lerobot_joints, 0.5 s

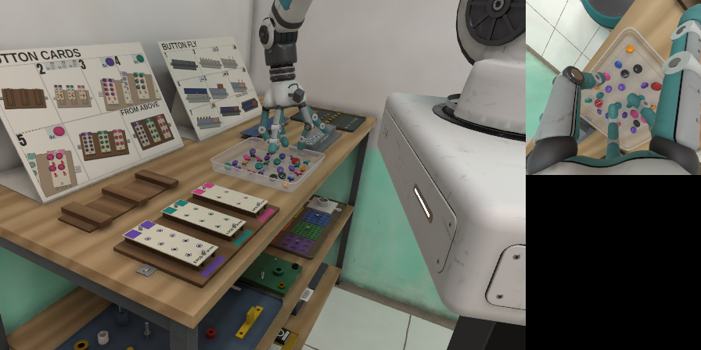R joints 60 48 91 -9 53 -23, 296 -474 86, -21 13 -97, 83 -50 -24, 48, tips 0 -32 147, 110 -35 132, 19 26 146, -19 26 146, -111 -36 131. Torso joints 780. Base. Camera 264 410 393, 9 -91 -41, -99 -13 8
{"j1.pos": 60.3, "j2.pos": 48.2, "j3.pos": 91.4, "j4.pos": -8.5, "j5.pos": 53.1, "j6.pos": -23.2, "grip.pos": 30, "thumb_x.pos": 0.0, "thumb_y.pos": -32.3, "thumb_z.pos": 146.6, "index_x.pos": 109.8, "index_y.pos": -35.3, "index_z.pos": 132.1, "middle_x.pos": 19.0, "middle_y.pos": 25.6, "middle_z.pos": 146.1, "ring_x.pos": -19.2, "ring_y.pos": 25.7, "ring_z.pos": 146.1, "little_x.pos": -111.3, "little_y.pos": -36.0, "little_z.pos": 130.7, "t1.pos": 780.0, "forward.pos": 0.0, "left.pos": 0.0, "turn_left.pos": 0.0}

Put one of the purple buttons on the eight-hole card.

{"j1.pos": 62.0, "j2.pos": 50.2, "j3.pos": 89.7, "j4.pos": -2.5, "j5.pos": 54.1, "j6.pos": -8.1, "grip.pos": 31, "thumb_x.pos": 0.0, "thumb_y.pos": -32.5, "thumb_z.pos": 146.7, "index_x.pos": 113.4, "index_y.pos": -36.4, "index_z.pos": 128.4, "middle_x.pos": 19.2, "middle_y.pos": 25.8, "middle_z.pos": 146.2, "ring_x.pos": -19.4, "ring_y.pos": 25.9, "ring_z.pos": 146.2, "little_x.pos": -113.7, "little_y.pos": -36.7, "little_z.pos": 128.2, "t1.pos": 780.0, "forward.pos": 0.0, "left.pos": 0.0, "turn_left.pos": 0.0}
